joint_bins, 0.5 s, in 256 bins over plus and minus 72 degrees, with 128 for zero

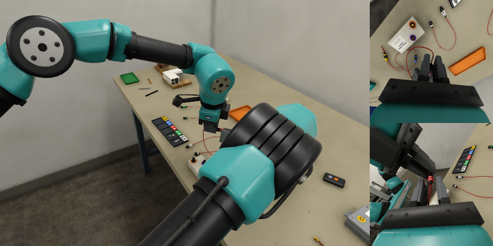R joints 10 62 59 62 99 85, 701 -175 133, -21 98 2, 87 20 -46, 23. L joints -26 61 60 149 -65 142, 696 -128 153, 16 11 -98, 96 22 18, 11. Camera 165 -393 600, 67 45 -59, 54 -84 -4

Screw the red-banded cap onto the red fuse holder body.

127 131 122 129 129 29 62 128 128 128 128 128 128 0
